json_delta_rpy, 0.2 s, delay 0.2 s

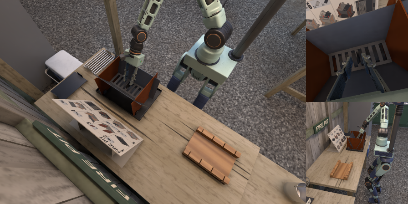R 395 -303 133, 43 2 -90, 5 -100 0, 33. Base. Camera 752 93 906, -38 -22 -90, -60 80 6

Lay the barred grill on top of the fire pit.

{"arm": {"position": {"x": -7.9, "y": 0.0, "z": 36.8}}}
